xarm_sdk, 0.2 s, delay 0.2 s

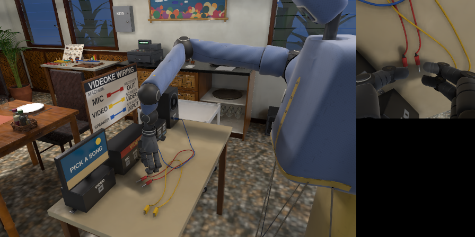R 714 71 83, 8 6 -100, -70 72 -1, 26, tips 0 -25 158, 15 23 160, -15 23 160. Base. Camera 351 916 747, 22 -88 -42, -97 -23 -3
arm.set_servo_cartesian([713.8, 71.4, 82.9, -179.2, 5.5, -135.8])
arm.set_gripper_position(143)
arm.move_thumb(0.0, -24.8, 158.4)
arm.move_index(15.2, 23.4, 160.1)
arm.move_middle(-15.2, 23.3, 160.1)
base.move(0.0, 0.0, 0.0)

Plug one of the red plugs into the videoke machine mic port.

arm.set_servo_cartesian([713.8, 117.3, 63.6, -179.8, 3.3, -130.5])
arm.move_thumb(0.0, -25.0, 158.7)
arm.move_index(15.2, 23.8, 160.3)
arm.move_middle(-15.2, 23.7, 160.1)
base.move(0.1, 0.0, 0.0)
